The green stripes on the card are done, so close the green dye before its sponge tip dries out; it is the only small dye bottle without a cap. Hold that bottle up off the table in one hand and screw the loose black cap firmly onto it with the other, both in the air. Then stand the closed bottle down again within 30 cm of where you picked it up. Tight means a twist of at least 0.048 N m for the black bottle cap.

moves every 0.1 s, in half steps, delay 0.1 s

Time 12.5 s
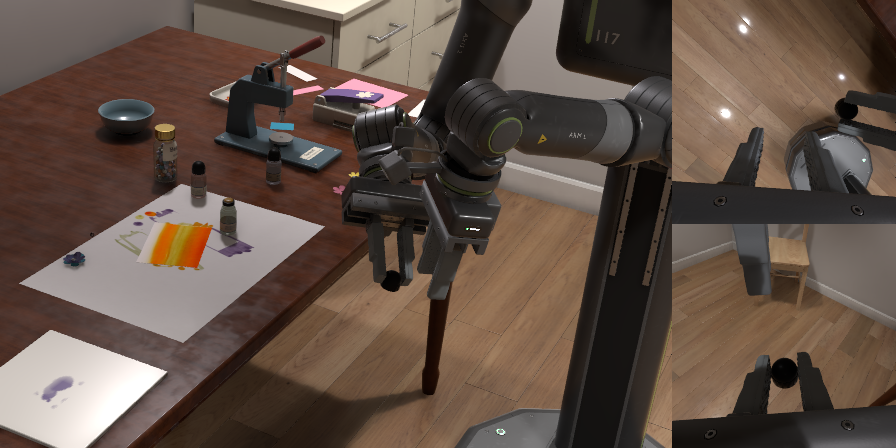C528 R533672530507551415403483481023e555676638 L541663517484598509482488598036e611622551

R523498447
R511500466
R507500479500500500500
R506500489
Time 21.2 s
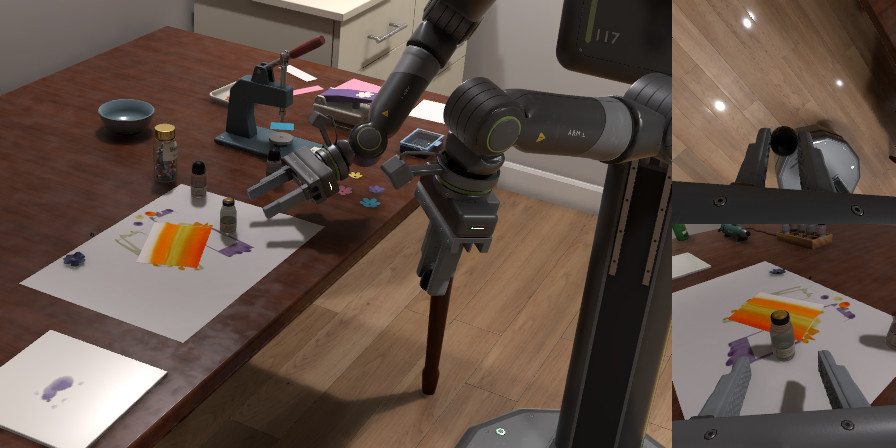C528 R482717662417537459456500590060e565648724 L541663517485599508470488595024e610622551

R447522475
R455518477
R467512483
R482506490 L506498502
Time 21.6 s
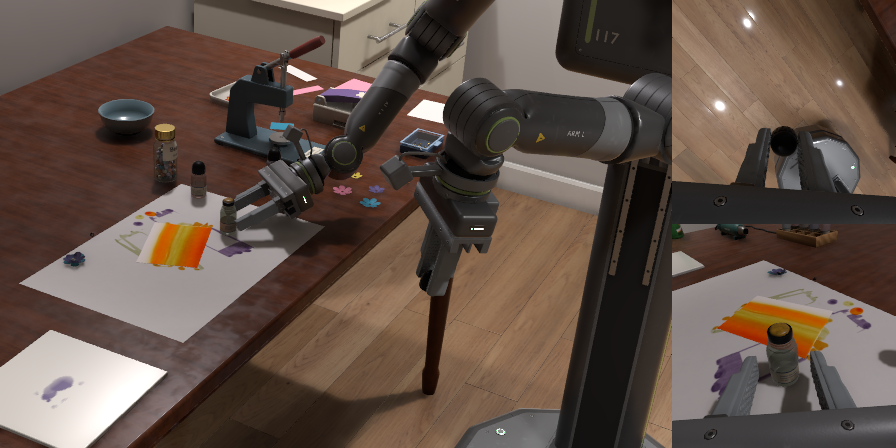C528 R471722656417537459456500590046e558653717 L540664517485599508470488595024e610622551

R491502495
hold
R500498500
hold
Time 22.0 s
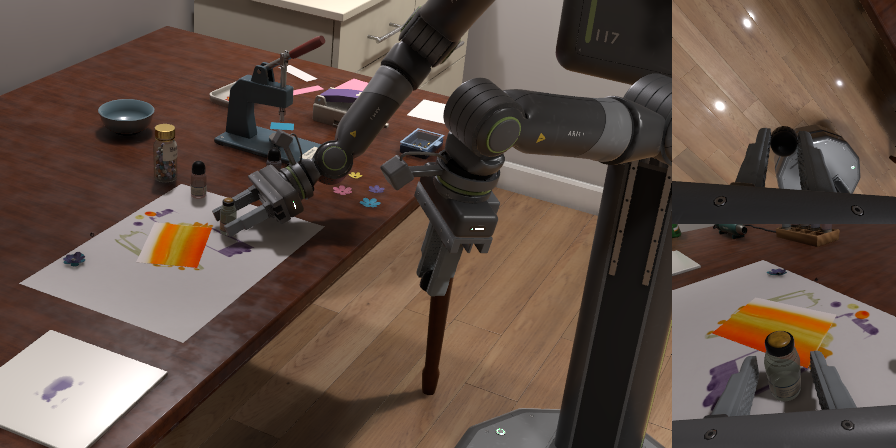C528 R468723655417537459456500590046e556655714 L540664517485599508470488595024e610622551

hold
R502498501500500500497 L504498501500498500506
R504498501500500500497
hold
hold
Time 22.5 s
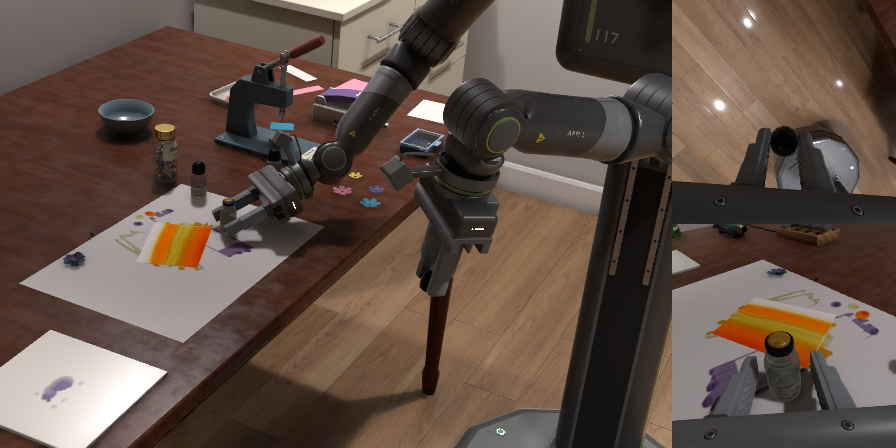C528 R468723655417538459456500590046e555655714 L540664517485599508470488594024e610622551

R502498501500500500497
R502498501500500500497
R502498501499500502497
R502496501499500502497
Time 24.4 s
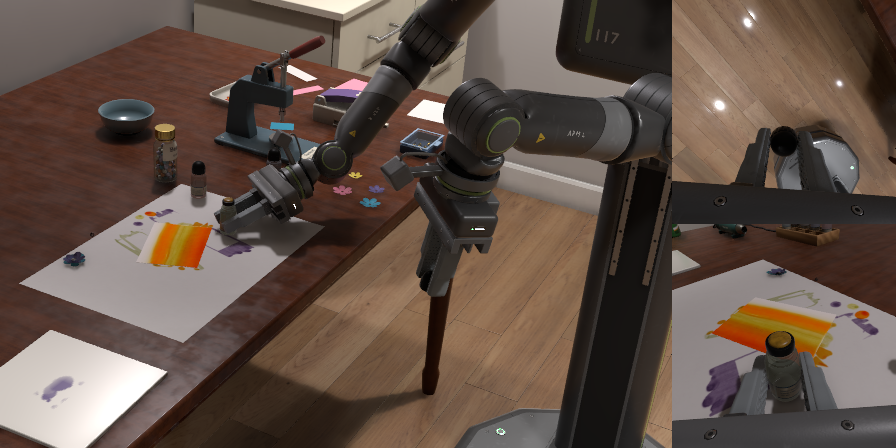C528 R468723655417537459456500590027e555655714 L540664517485599508470488594024e610622551

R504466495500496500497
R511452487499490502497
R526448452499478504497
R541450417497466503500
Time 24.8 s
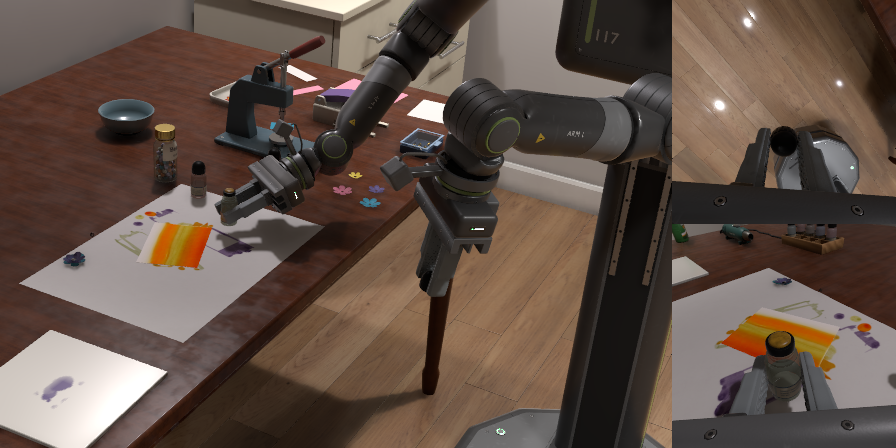C528 R469717653418537456453500588027e554651718 L540664517485599508470488594024e610622551

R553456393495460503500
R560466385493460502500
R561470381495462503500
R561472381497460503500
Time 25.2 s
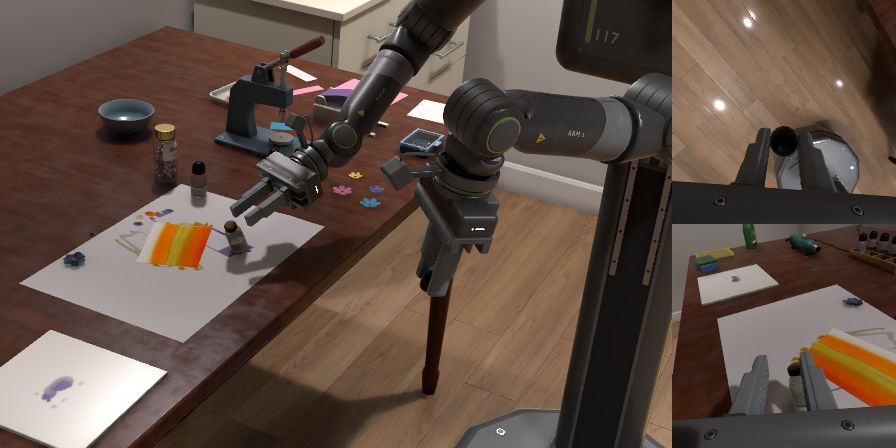C528 R479708632432533434431501572028e554651718 L540664517485599508470488594024e610622551

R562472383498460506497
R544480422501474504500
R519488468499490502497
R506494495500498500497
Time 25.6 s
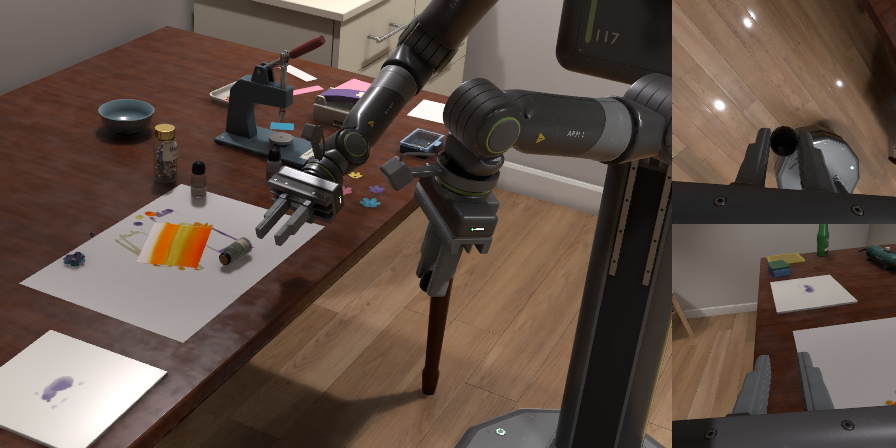C528 R490703609450531419415499552024e555658711 L540664517485599508470488594024e610622551

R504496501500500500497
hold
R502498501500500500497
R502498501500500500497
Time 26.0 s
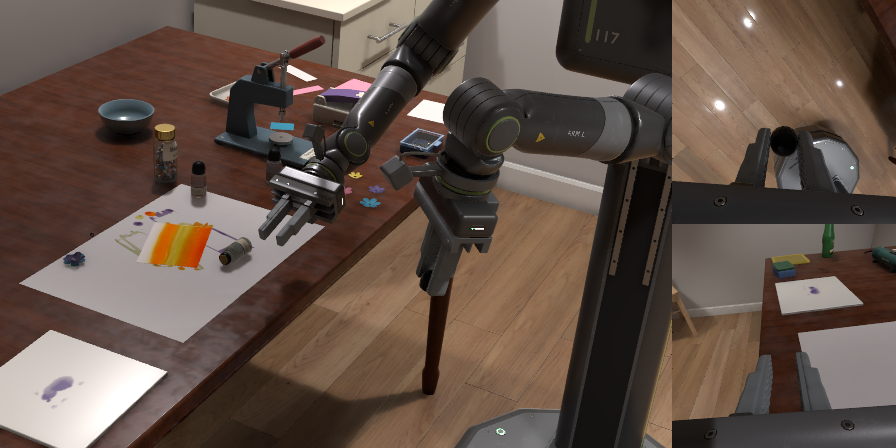C528 R491703608451531418414499551021e555658710 L540664517485599508470488594024e610622551

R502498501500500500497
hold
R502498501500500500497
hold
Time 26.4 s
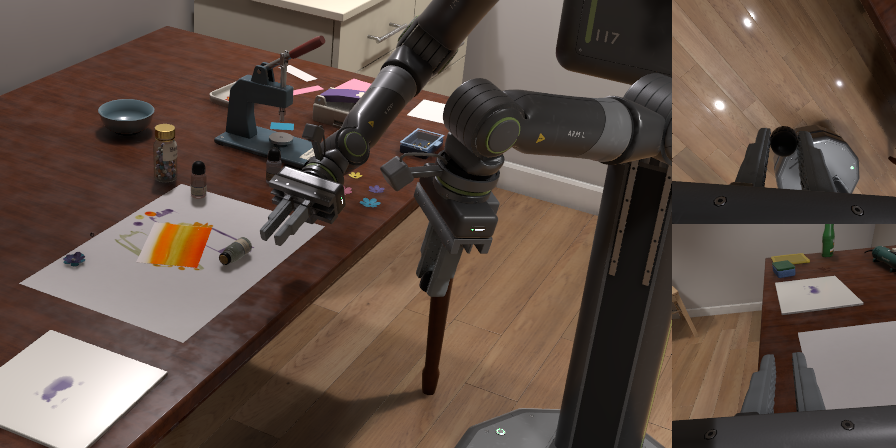C528 R491703608451531418414499551015e554658710 L540664517485599508470488594024e610622551

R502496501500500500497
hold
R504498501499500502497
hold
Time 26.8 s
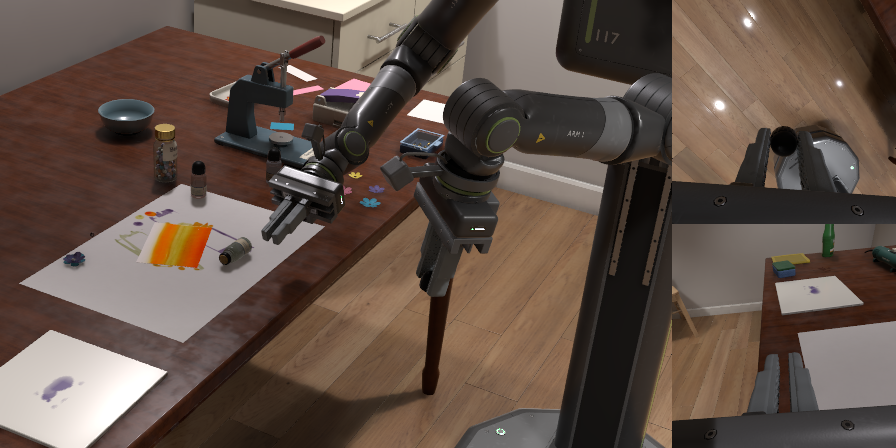C528 R491703608451531418414499551008e554658711 L540664517485599508470488594024e610622551

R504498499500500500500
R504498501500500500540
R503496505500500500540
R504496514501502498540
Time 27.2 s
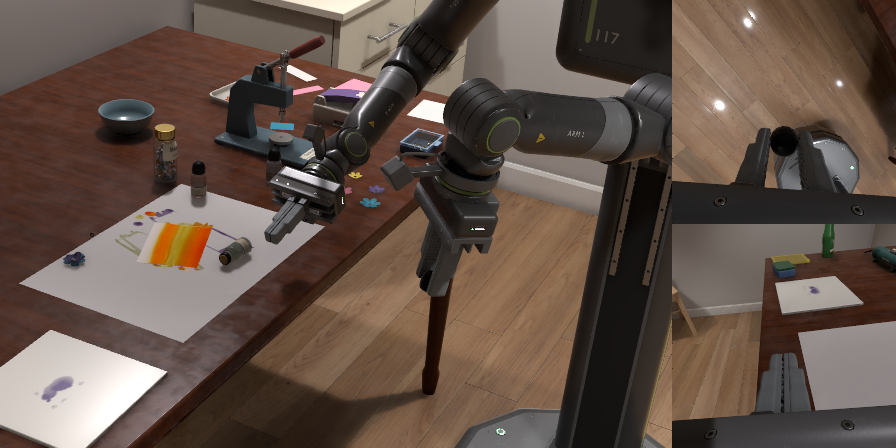C528 R491703608451531419414499551000e555658710 L540664517485599508470488594024e610622551

R505496523503502499540
R507496532505504497540
R509498545506508495540
R511498564509514492540
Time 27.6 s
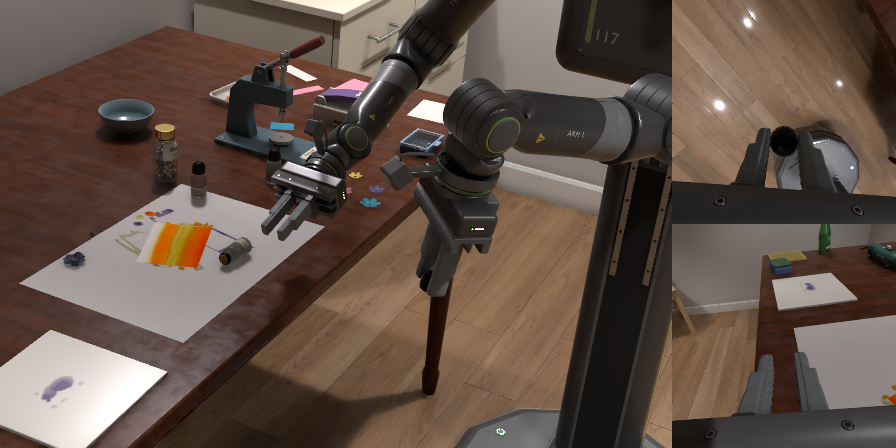C528 R492703613450532420415500553026e555655714 L540664517485599508470488594024e610622551

R513498584514518488530
R515498599517520486500
R517500610517522485500
R516498608517522486500
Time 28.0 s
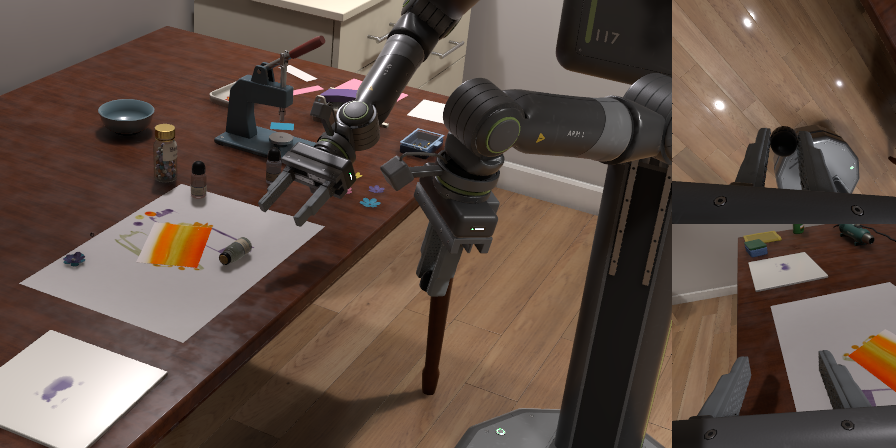C528 R494702630444543429422501562069e556643725 L540664517485599508470488594024e610622551

R516498602514520490500
R515498586511516491500
R510498562506510494500
R506498533503506497500
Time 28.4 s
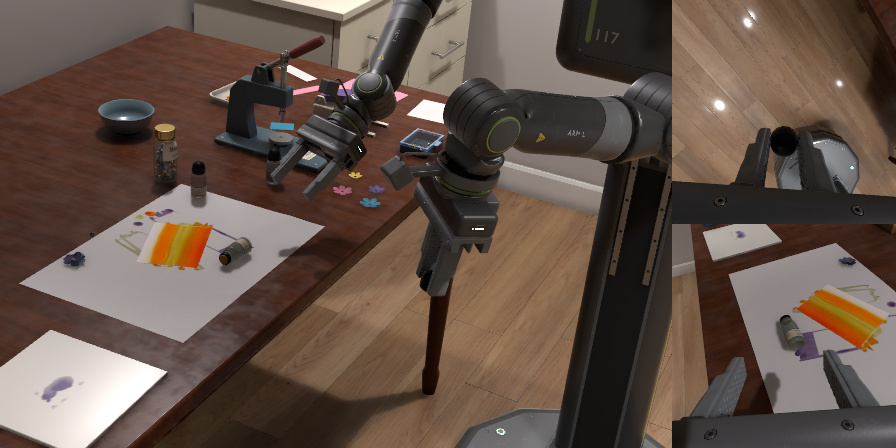C528 R497702652439556443432500573070e557627735 L540664517485599508470488594024e610622551

R504498514
hold
hold
R498500493502490501497
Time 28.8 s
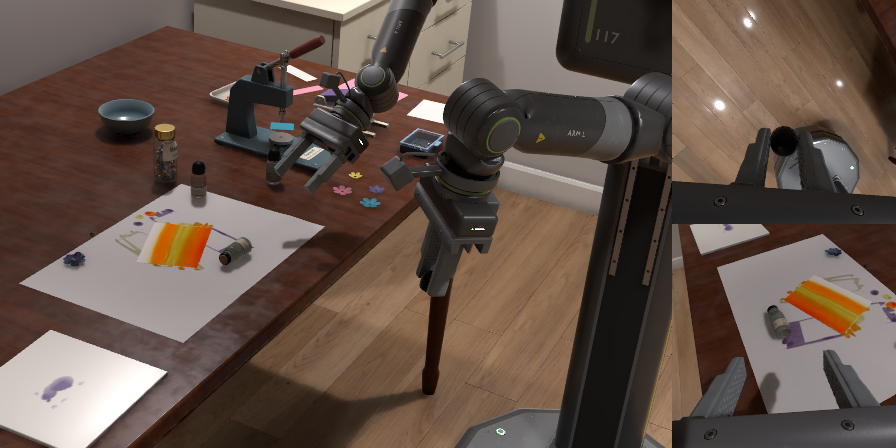C528 R498702657439558446434500575070e557623736 L540664517485599508470488594024e610622550

R494502486504478501497
R488506477509462499500
R486508470512450495497
R487508469517446493500
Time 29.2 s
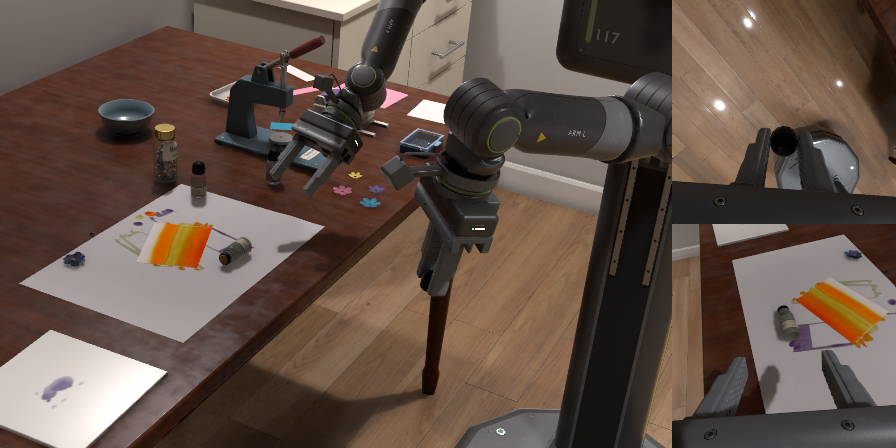C528 R496703653449560438422498563067e550621735 L541664517485599508470488594024e610622551

R489510474521446492497
R489510475526450491500
R488510477529454488497
R486510479533460487500
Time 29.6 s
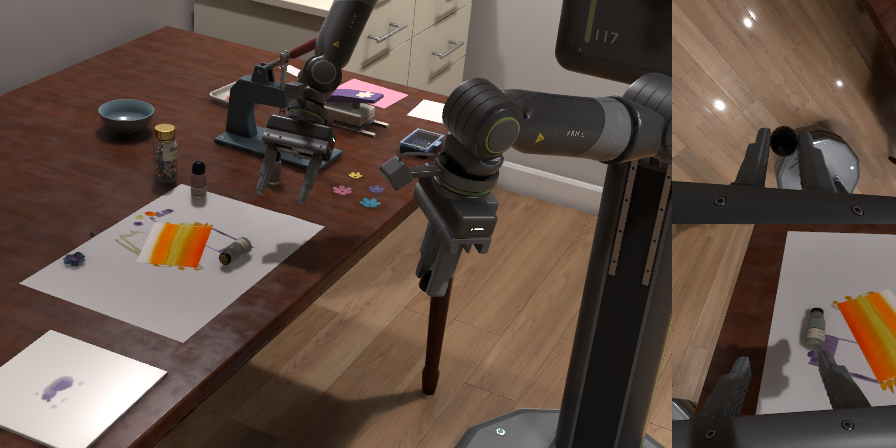C528 R493706647479572434404497526061e534616728 L540664517485599508470488594024e610622551

R483510480537466489500
R481510481541476490500
R479510481543484491500
R477510480544496493500
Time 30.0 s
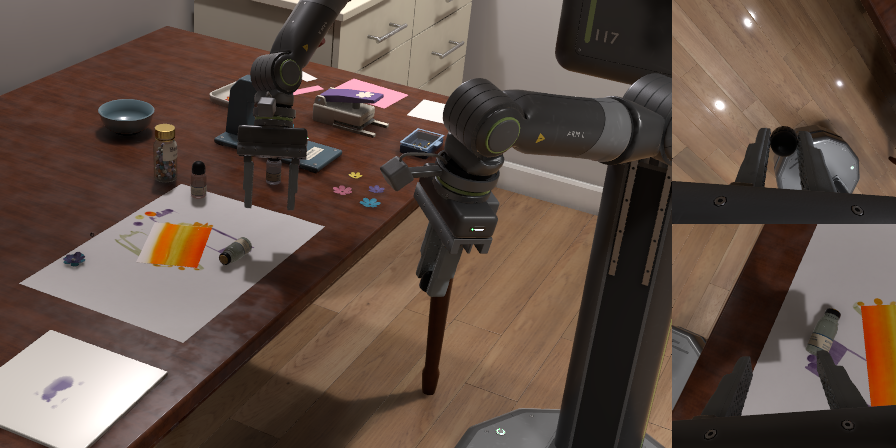C528 R488709642502589454400502501058e523620718 L540664517485599508470488594024e610622551

R474510481547506496497
R473508481549516499497
R473508481549526499500
R474508481547534498500
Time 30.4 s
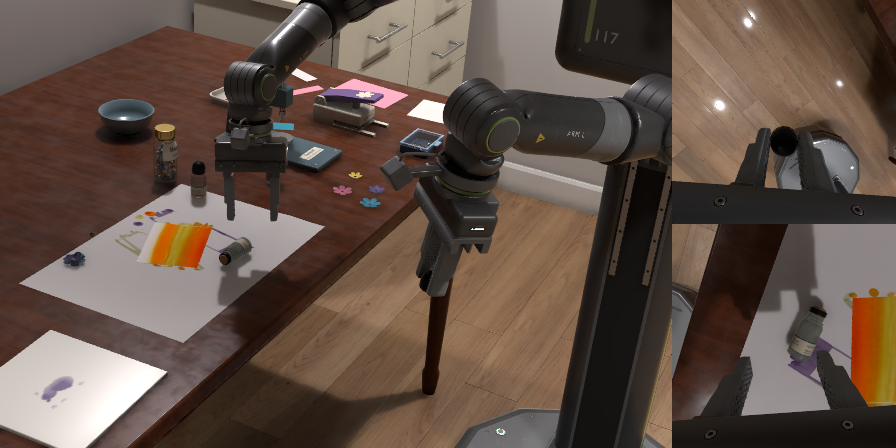C528 R482711637505599487400506506058e518636703 L540664517485599508470488594024e610622551

R476506482545540497500
R482504484544542493500
R488502486539542489500
R495500488528532490500
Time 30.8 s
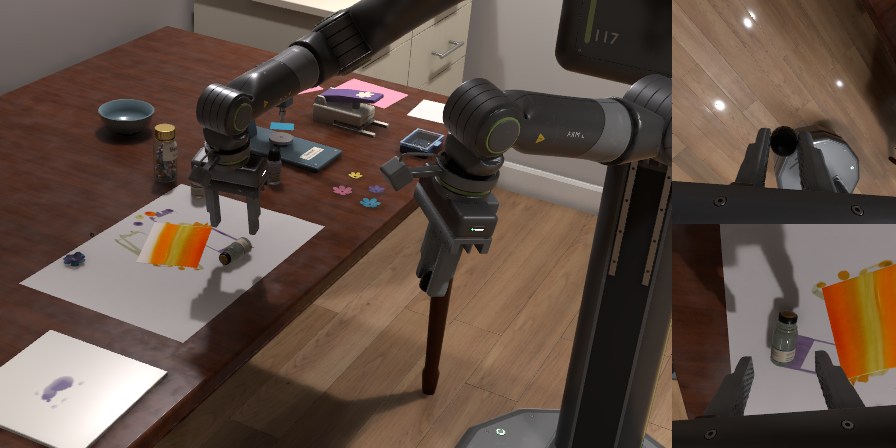C528 R475713633509598520407502536055e516650680 L540664517485599508470488594024e610622551

R500498494519522493500
R503498499509510497500
hold
R503498503500500500500
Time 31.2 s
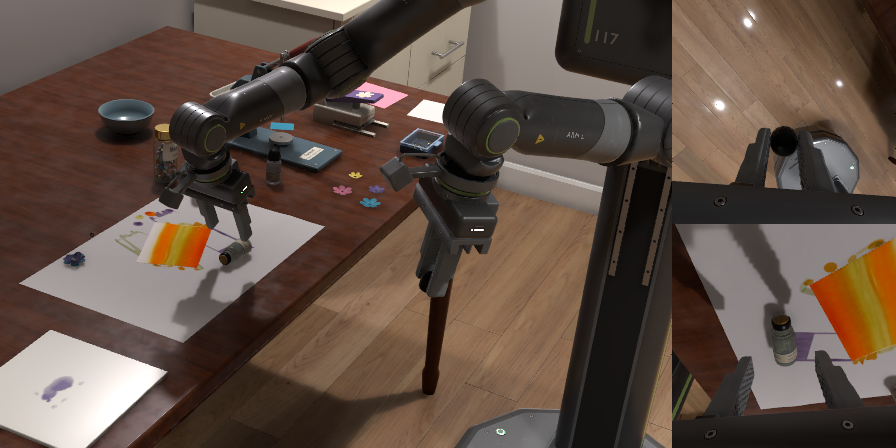C528 R474713631520593532415500552055e514653666 L540664517485599508470488594024e610622551

hold
R504500501499500502497
R505510506499500502497
R509524511500498500500
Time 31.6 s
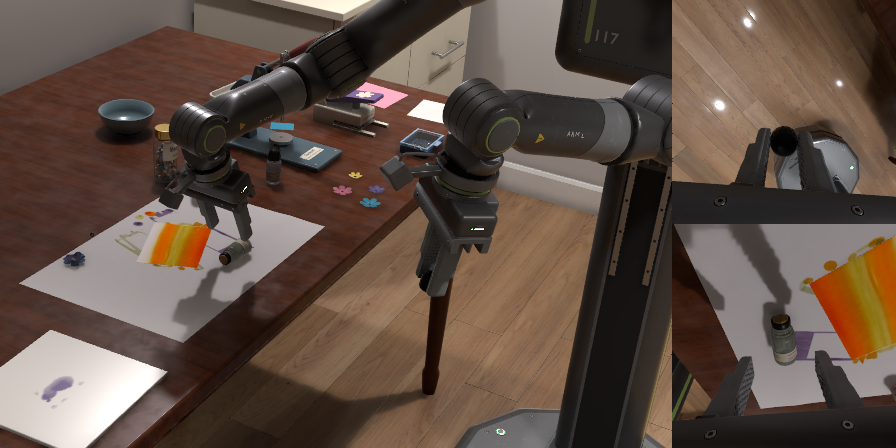C528 R474713631520593532415500552055e514653666 L540664517485599508470488594024e610622551

R512536516
R512542521500498500500
R511538518499498502497
R509528511
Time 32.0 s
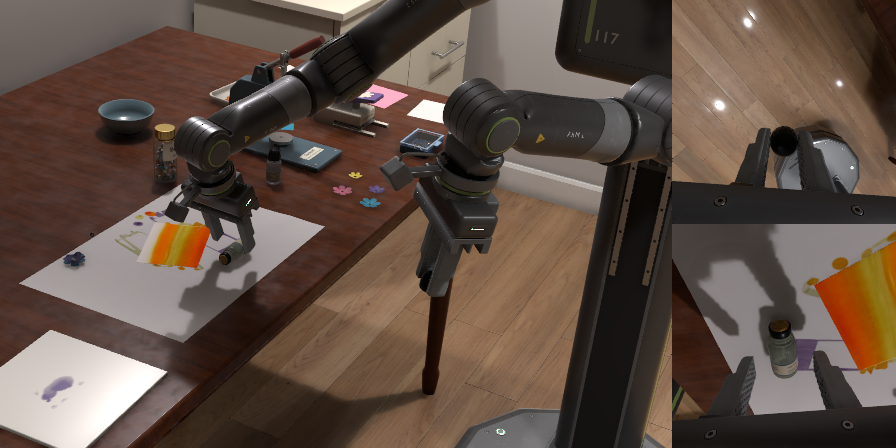C528 R476721634519593532414500551052e517655667 L540664517485599508470488594024e610622551

R506516506500500500497
R505508504
R503502503
R503500503
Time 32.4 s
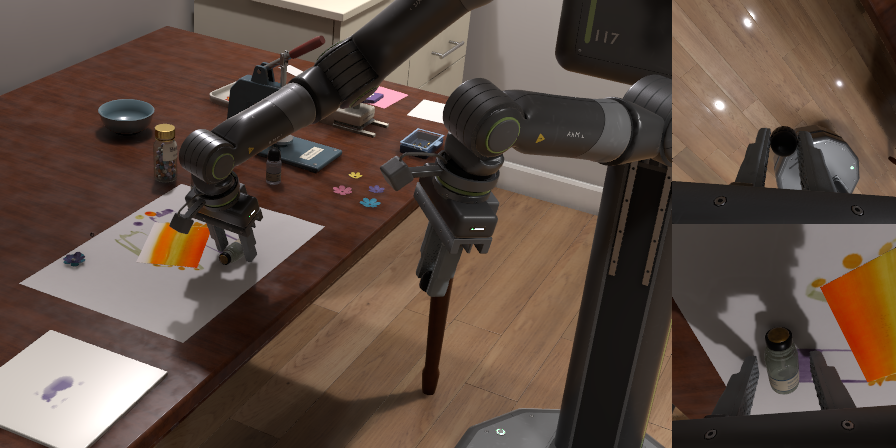C528 R477726636519593532414500551046e519657667 L540664517485599508470488594024e610622551

hold
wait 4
R504496501
hold
hold
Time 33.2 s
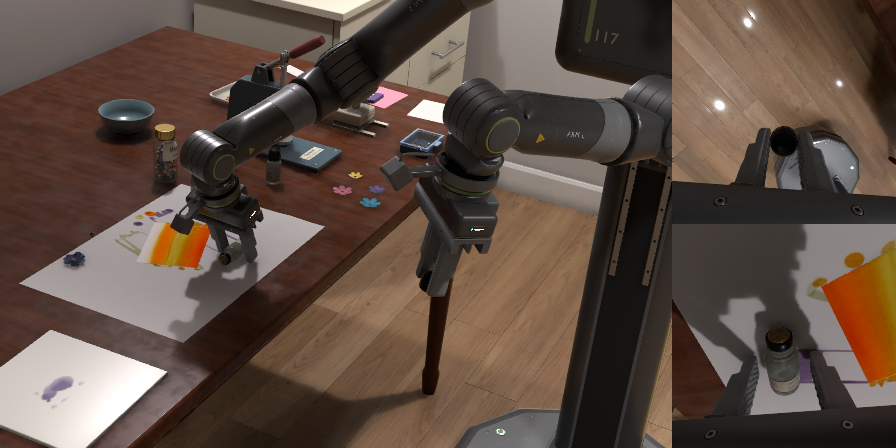C528 R477726636519593532414500551046e519657667 L540664517485599508470488594024e610622551

hold
R502496501500500500497
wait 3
R504498501500500500497
hold
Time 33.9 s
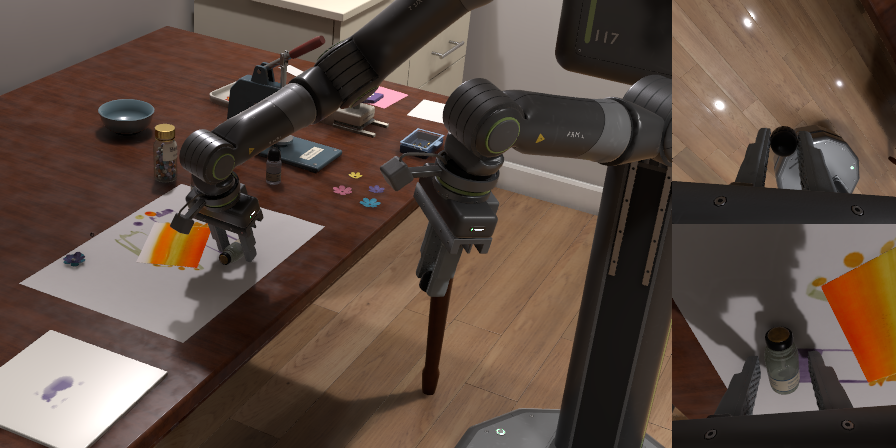C528 R477726636519593533414500551043e519657667 L540664517485599508470488594024e610622551

R502498501500500500497
hold
R502498501499500502497
hold
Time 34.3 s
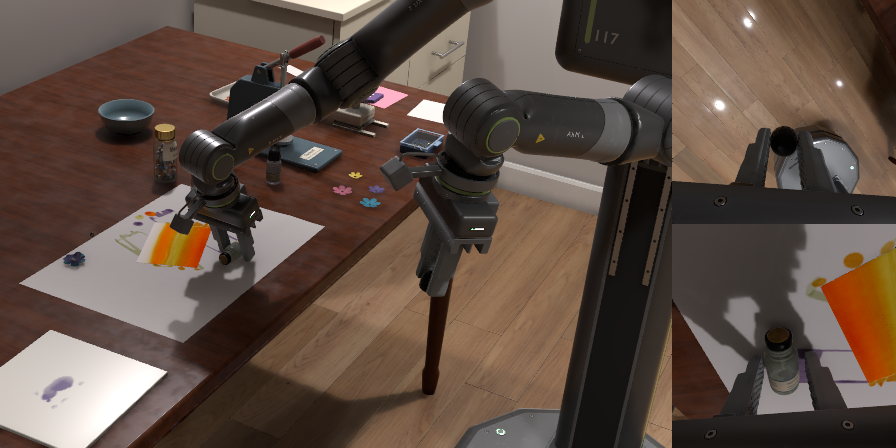C528 R477726636519593533414500551037e519657667 L540664517485599508470488594024e610622551

R504496501500500500497
hold
R502498501500500500497
hold
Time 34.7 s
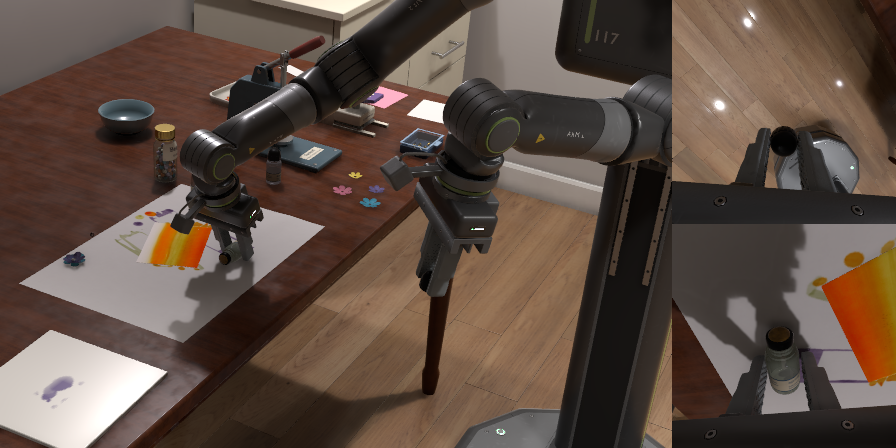C528 R477726636519593532414500551031e519657667 L540664517485599508470488594024e610622551

R504498501500500500497
hold
R504496501500500500497
R502496501499500502497
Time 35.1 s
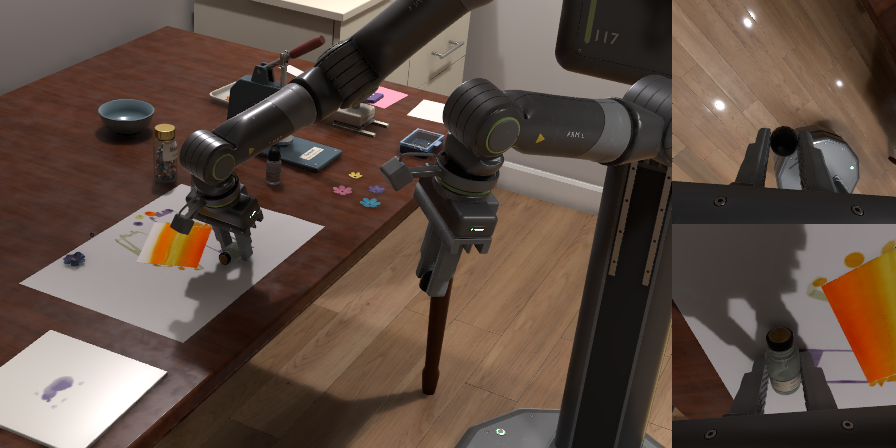C528 R477726636519593533414500551027e519657667 L540664517485599508470488594024e610622551

R502494501499500502497
R503490503500500500497
R504478501500500500497
R503462497498500499497
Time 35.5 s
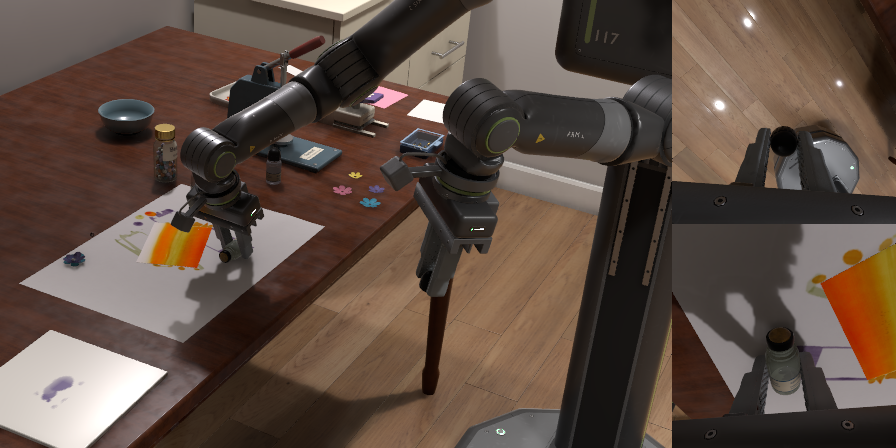C528 R477725636519593533414500551027e519657668 L540664517485599508470488594024e610622551

R514450477492498499497
R531448447482494498497
R544454420473490498497
R555464400466488500497
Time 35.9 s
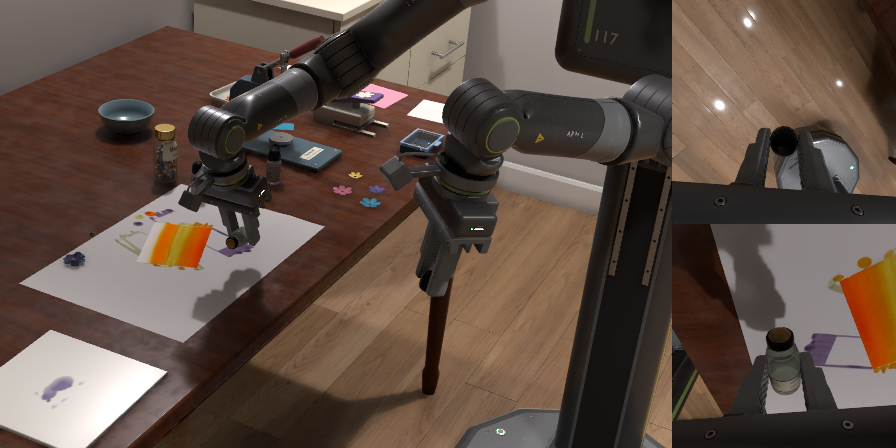C528 R481715628519595524412505548027e518655672 L540664517485599508470488594024e610622551

R558470390462486501497
R558472390460486500497
R558472388457486503497
R558472390456484505497
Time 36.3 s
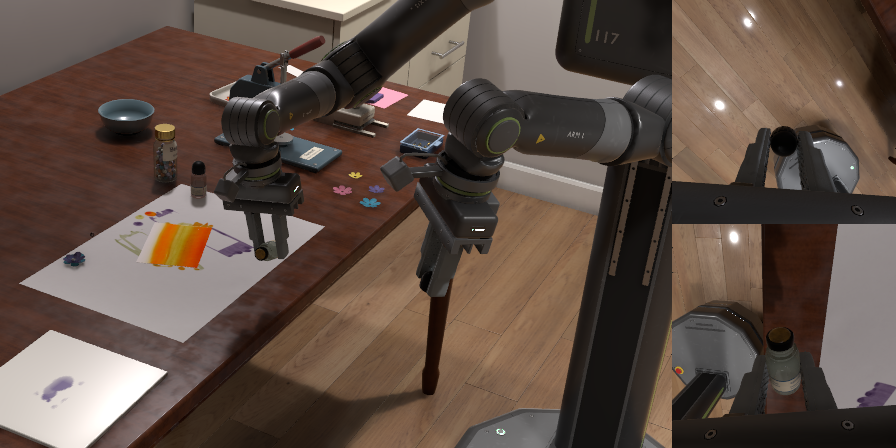C528 R493708604517599498408516535027e520658670 L540664517485599508470488594024e610622551

R557470392456484507500
R555470394455484509500 L504498501
R554470395457484509500
R554468397457486511500
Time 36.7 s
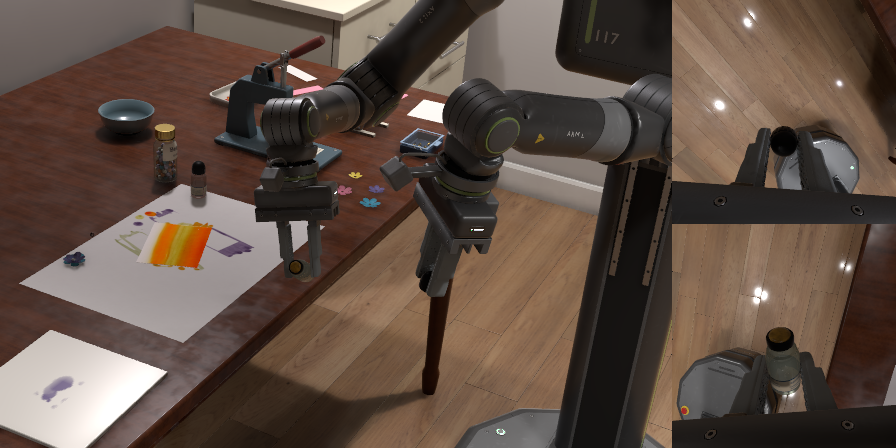C528 R505702580513594467403519517027e527664665 L540664517485599508470488594024e610622551

R554468397456486513500
R556468396457486516500
R557466394459488518500
R557464394459490518500
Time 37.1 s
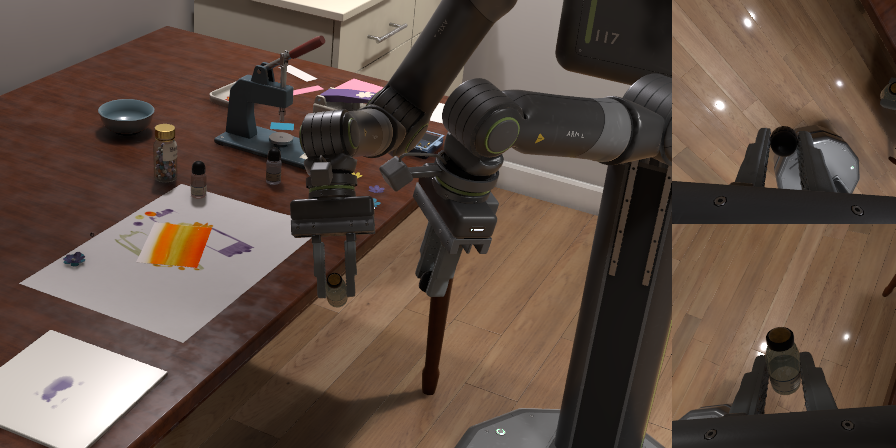C528 R517696556509579440401511501027e538672656 L540664517485599508470488594024e610622551

R557464394460492519500
R557464394462492520500
R555464400467494519500
R549470411472496516500
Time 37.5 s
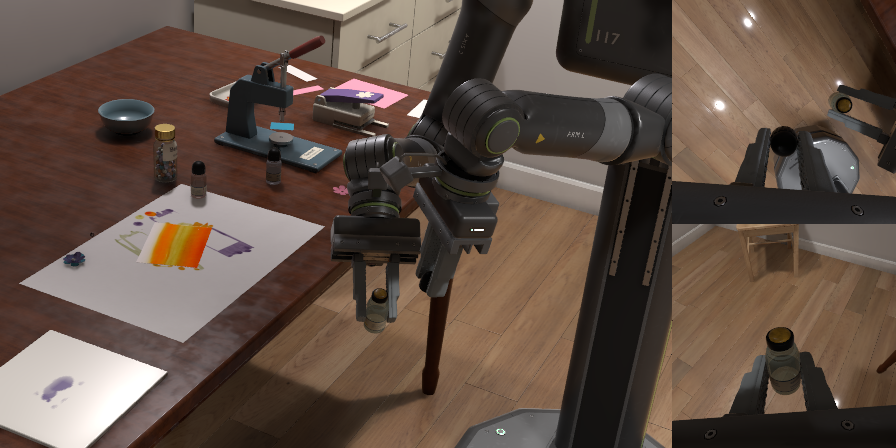C528 R529688533503559420400496493027e555677642 L540664517485599508470488594024e610622551

R541476429477498512500 L503500503
R530482453485498508497 L503506503
R520486471490498505497 L503510505
R512492483495500503497 L503510505
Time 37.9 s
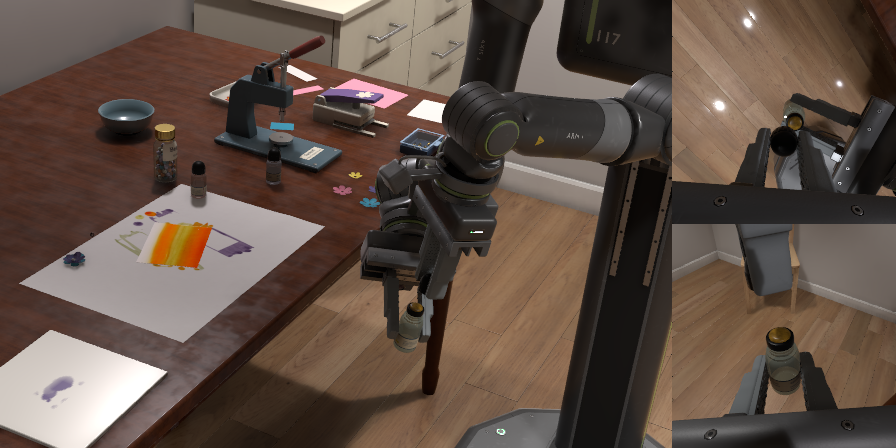C528 R537683518500547412401486492027e566677632 L540665516485599508470488594024e610622551

R507496492497500501497 L503506503
R505496497499500502497 L504502501
R504498501500500500497
R504498501500500500497
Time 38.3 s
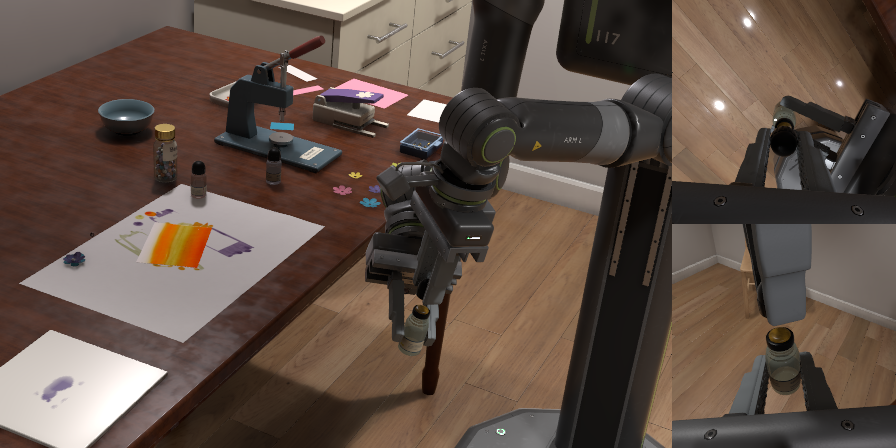C528 R538683516500546411401485493027e568677630 L540666517485599508470488594024e610622551

R501498503500500500497
R502498501500500500497
R502498501500500500497
R504498501500500500497
R504498501500500500497
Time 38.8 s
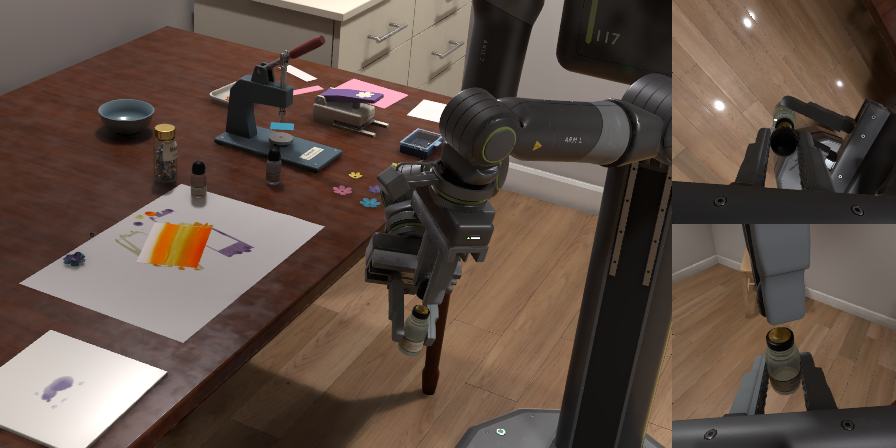C528 R538683516500546411401486493027e568677630 L540666517485599508470488594024e610622551

R504498501500500500497
R502498501500500500497
R502498501500500500497
R501498503499500502497
R501498503499500502497
hold
R502498501500500500497
R502498501500500500497
R504498501500500500497 L505500504500500500490
R504498501500500500497 L505506506
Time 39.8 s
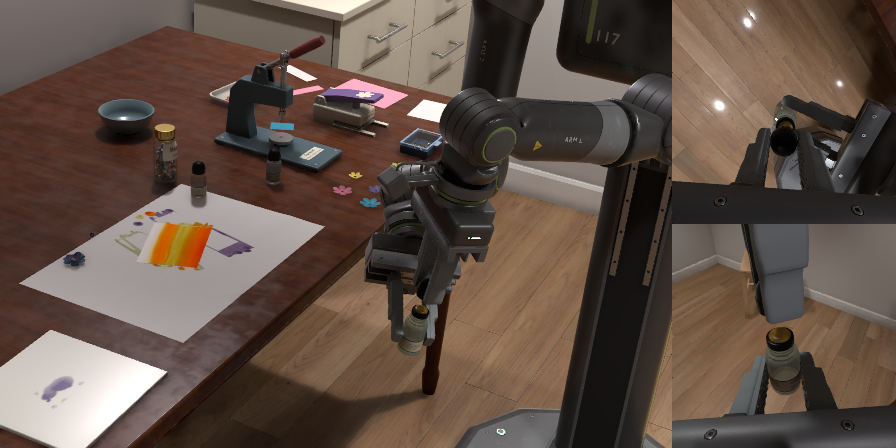C528 R537683517500546411401485493027e568677630 L540666517485599508470488594024e610622551

R504498501500500500497 L502514507
R502498501500500500497 L502518507
R502498501500500500497 L503516505
R502498501500500500497 L503512503
